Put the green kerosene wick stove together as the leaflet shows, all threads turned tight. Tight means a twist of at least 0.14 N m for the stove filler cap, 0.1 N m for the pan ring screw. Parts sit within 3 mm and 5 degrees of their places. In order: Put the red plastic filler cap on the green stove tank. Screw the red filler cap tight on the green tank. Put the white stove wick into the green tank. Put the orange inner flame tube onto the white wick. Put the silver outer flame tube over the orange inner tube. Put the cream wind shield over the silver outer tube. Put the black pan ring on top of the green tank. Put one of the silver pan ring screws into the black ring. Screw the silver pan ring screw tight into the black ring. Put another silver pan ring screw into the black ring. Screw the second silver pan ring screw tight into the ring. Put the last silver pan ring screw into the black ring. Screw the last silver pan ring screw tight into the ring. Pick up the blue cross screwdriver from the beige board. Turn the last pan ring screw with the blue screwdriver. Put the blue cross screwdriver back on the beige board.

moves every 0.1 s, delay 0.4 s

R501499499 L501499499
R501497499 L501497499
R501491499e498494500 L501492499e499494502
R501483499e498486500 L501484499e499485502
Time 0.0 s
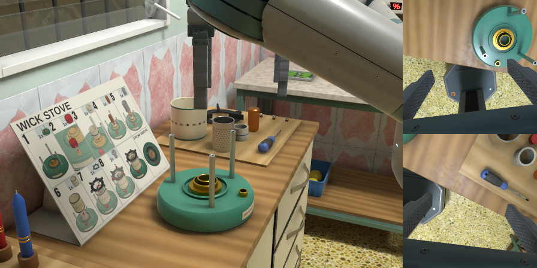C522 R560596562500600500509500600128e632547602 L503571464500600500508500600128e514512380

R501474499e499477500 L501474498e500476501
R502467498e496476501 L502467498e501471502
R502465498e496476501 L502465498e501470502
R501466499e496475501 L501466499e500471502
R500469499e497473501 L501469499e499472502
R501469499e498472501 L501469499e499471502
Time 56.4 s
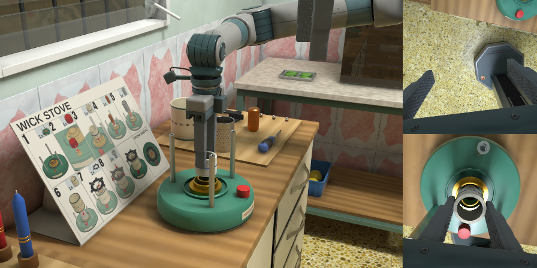C522 R505623496500600500537500593052e543554573 L545540427500600500507500600128e573495350

R501515501
R501515501
R501519501
R501521501
R500518503
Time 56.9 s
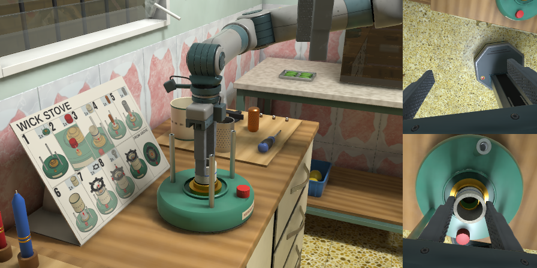C522 R505628497500600500537500593052e543557573 L545540427500600500507500600128e573495350

R500505502
hold
hold
hold
hold
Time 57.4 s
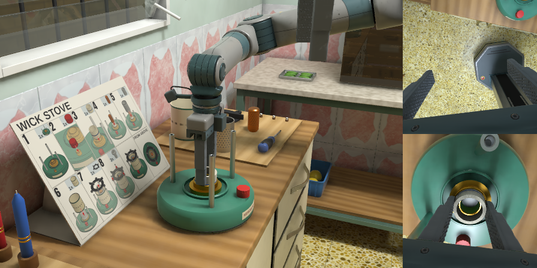C522 R505634496500600499537501593052e544560573 L544540427500600500507500600128e573495350

R501499501500500500515
hold
R501499501500500500500
hold
hold
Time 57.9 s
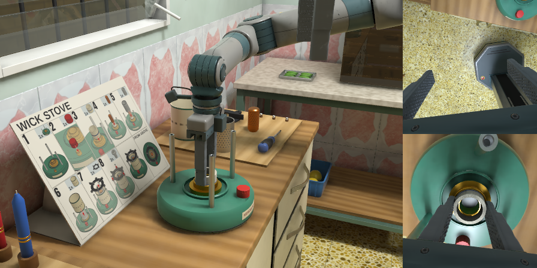C522 R505634497499600500537500593055e544560573 L545540427500600500507500600128e573495350

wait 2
R501491501
R501480501
R501460501e494477500
R501442501e493466503
R501427501
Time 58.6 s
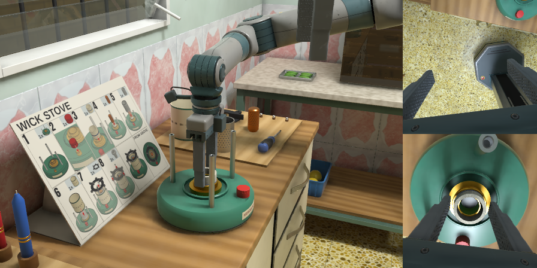C522 R505633497499600500537500593067e544560573 L545540427500600500507500600128e573495350

R503421503
R506424513
R511435527500500500496
R517459547
R523483563e519493558
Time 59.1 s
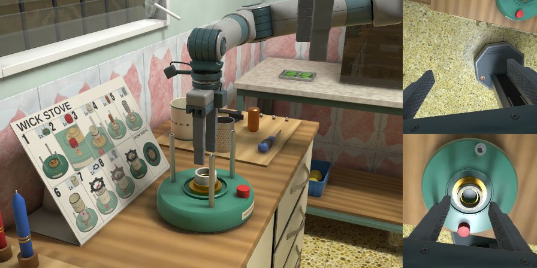C522 R505614497499600500537501593067e542548574 L545540427500600500507500600128e573495350

R526501575e527502568
R528510579e533505571
R529513581
R529513581
R529513581
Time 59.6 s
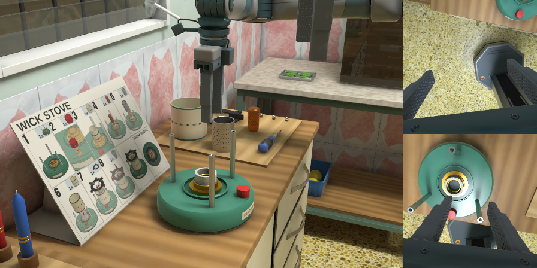C522 R512599516498600500537501593063e547540591 L545540427500600500507500600128e573495350

R529513580
R529513580
R529513580
R529513581501500499500e561499553
R529513580e564496550
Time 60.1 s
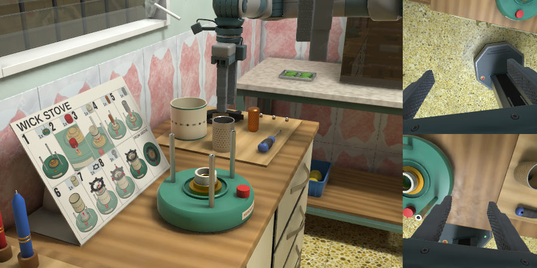C522 R522603544498600499537501593063e564543618 L545540427500600500507500600128e573495350

R529513580e565494545
R529513580
R529513580
R529513580500501499500
R529513580
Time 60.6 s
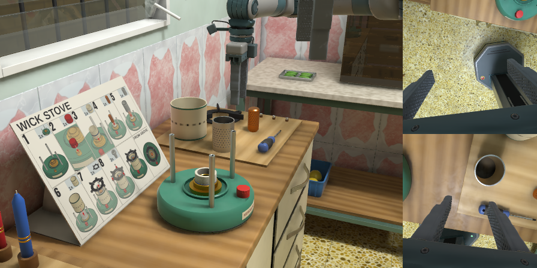C522 R533609574499600500537501593063e589543639 L545540427500600500507500600128e573495350

R528515578
R525524570
R521533557
R514536538
R508533520
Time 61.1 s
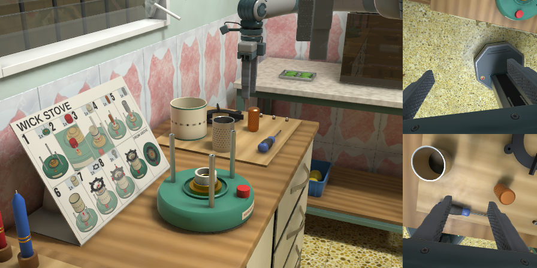C522 R545615607500600499538501593063e616541651 L545540427500600500507500600128e573496350

R504522508
hold
hold
hold
hold
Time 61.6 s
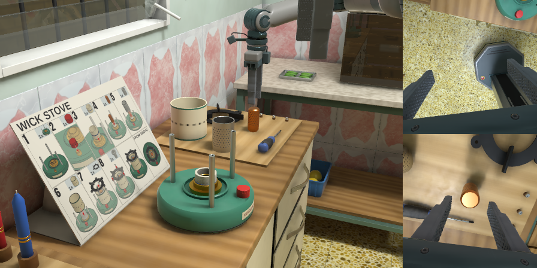C522 R550626620500600499538501593063e626541653 L545540427500600500507500600128e573496350

hold
hold
hold
R500499498
R500499497
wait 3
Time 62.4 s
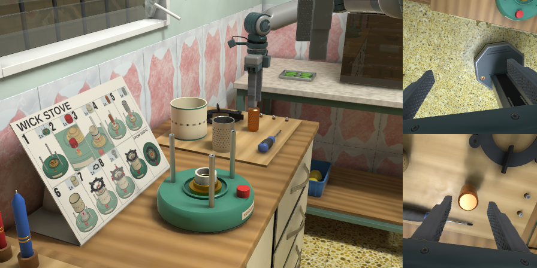C522 R550628620500600500538500593063e626541653 L545540427500600500507500600128e573496350

hold
R501503499
R502509499
R502518499
R501525499e493505498
R501526499
R501522499
